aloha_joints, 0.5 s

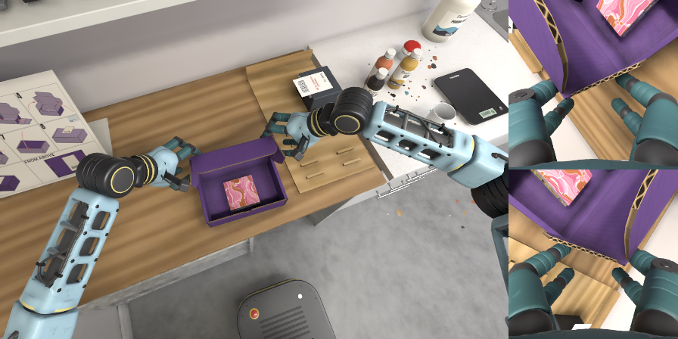R joints 78 41 -78 89 85 -57 -1, 602 -85 1075, 35 48 -81, 57 58 59, 49, tips 19 -33 131, 19 33 131, -19 32 131, -19 -32 131. L joints 66 45 -62 86 85 -65 -15, 609 149 1074, 33 -49 -81, -54 60 -59, 49, tips 19 33 131, 19 -32 131, -19 -33 131, -19 32 131. Torso joints 797. Base. Camera 316 75 1638, 36 -13 -92, -31 -95 1
[1.161, 0.781, -1.080, 1.505, 1.487, -1.137, -0.263, 0.44, 0.019, 0.033, 0.131, 0.019, -0.032, 0.131, -0.019, -0.033, 0.131, -0.019, 0.032, 0.131, 1.355, 0.712, -1.368, 1.554, 1.487, -0.995, -0.026, 0.44, 0.019, -0.033, 0.131, 0.019, 0.033, 0.131, -0.019, 0.032, 0.131, -0.019, -0.032, 0.131, 0.797, 0.000, 0.000, 0.000]

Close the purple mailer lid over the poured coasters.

[1.021, 0.975, -1.113, 1.852, 1.352, -0.942, -0.117, 0.43, 0.019, 0.032, 0.131, 0.019, -0.033, 0.131, -0.019, -0.033, 0.131, -0.019, 0.032, 0.131, 1.268, 0.856, -1.421, 1.884, 1.217, -0.865, 0.220, 0.43, 0.019, -0.032, 0.131, 0.019, 0.033, 0.131, -0.019, 0.032, 0.131, -0.019, -0.033, 0.131, 0.798, 0.000, 0.000, 0.000]
